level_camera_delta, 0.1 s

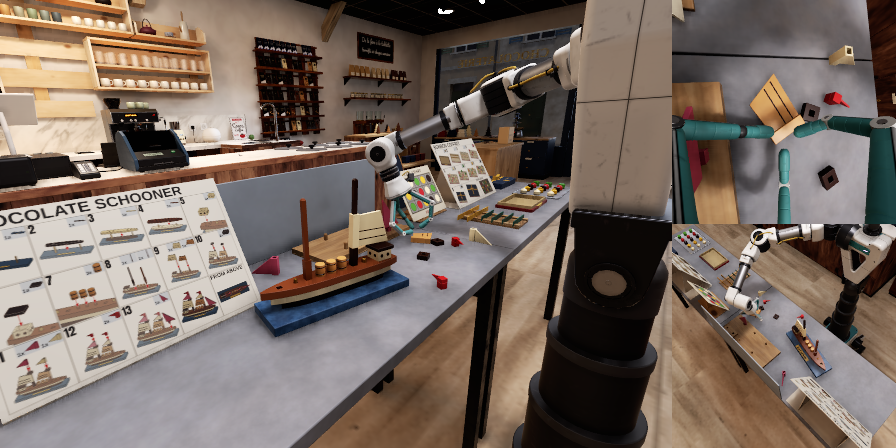R 249 364 1014, 41 91 -7, 17 -15 -97, 29, tips 0 -21 167, 18 10 168, -18 11 167. Base. Camera 386, -1 30 95, 100 3 0

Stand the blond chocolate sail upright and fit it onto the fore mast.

R500503500500500500501t500500500i500500500m501500500 B500500500
